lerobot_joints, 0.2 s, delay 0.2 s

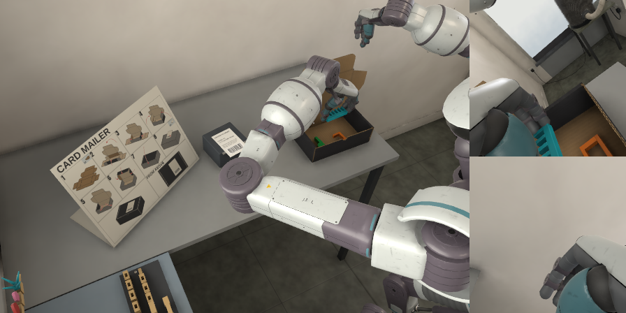R joints 76 74 -28 114 42 -92 64, 708 -550 212, 13 -11 -98, 76 -63 17, 24, tips 22 36 153, 30 80 154, 5 81 154. L joints 109 15 -76 103 88 -67 -27, 593 -236 113, 14 -4 -99, 31 95 1, 85, tips 22 -5 153, 29 -110 155, 6 -110 155. Torso joints 361. Base. Camera 125 790 1081, 45 -48 -75, -73 -68 0
{"right_j1.pos": 76.3, "right_j2.pos": 73.8, "right_j3.pos": -27.7, "right_j4.pos": 114.5, "right_j5.pos": 41.8, "right_j6.pos": -92.5, "right_j7.pos": 63.7, "right_grip.pos": 20, "right_thumb_x.pos": 21.5, "right_thumb_y.pos": 35.6, "right_thumb_z.pos": 153.1, "right_index_x.pos": 30.1, "right_index_y.pos": 80.2, "right_index_z.pos": 154.4, "right_middle_x.pos": 5.3, "right_middle_y.pos": 80.5, "right_middle_z.pos": 154.1, "left_j1.pos": 108.9, "left_j2.pos": 15.2, "left_j3.pos": -75.8, "left_j4.pos": 103.0, "left_j5.pos": 87.7, "left_j6.pos": -66.6, "left_j7.pos": -26.8, "left_grip.pos": 71, "left_thumb_x.pos": 22.1, "left_thumb_y.pos": -5.1, "left_thumb_z.pos": 153.4, "left_index_x.pos": 29.1, "left_index_y.pos": -110.2, "left_index_z.pos": 154.7, "left_middle_x.pos": 5.7, "left_middle_y.pos": -110.1, "left_middle_z.pos": 154.5, "t1.pos": 361.1, "forward.pos": 0.0, "left.pos": 0.0, "turn_left.pos": 0.0}

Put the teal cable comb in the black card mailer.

{"right_j1.pos": 76.2, "right_j2.pos": 74.0, "right_j3.pos": -27.6, "right_j4.pos": 114.6, "right_j5.pos": 41.9, "right_j6.pos": -92.4, "right_j7.pos": 63.7, "right_grip.pos": 21, "right_thumb_x.pos": 21.4, "right_thumb_y.pos": 35.3, "right_thumb_z.pos": 153.2, "right_index_x.pos": 30.1, "right_index_y.pos": 80.3, "right_index_z.pos": 154.4, "right_middle_x.pos": 5.3, "right_middle_y.pos": 80.6, "right_middle_z.pos": 154.1, "left_j1.pos": 104.2, "left_j2.pos": 14.8, "left_j3.pos": -79.0, "left_j4.pos": 100.9, "left_j5.pos": 82.9, "left_j6.pos": -62.0, "left_j7.pos": -29.0, "left_grip.pos": 59, "left_thumb_x.pos": 22.9, "left_thumb_y.pos": -22.1, "left_thumb_z.pos": 153.1, "left_index_x.pos": 28.7, "left_index_y.pos": -98.4, "left_index_z.pos": 154.9, "left_middle_x.pos": 6.0, "left_middle_y.pos": -104.5, "left_middle_z.pos": 153.9, "t1.pos": 360.8, "forward.pos": -0.1, "left.pos": 0.1, "turn_left.pos": 0.0}
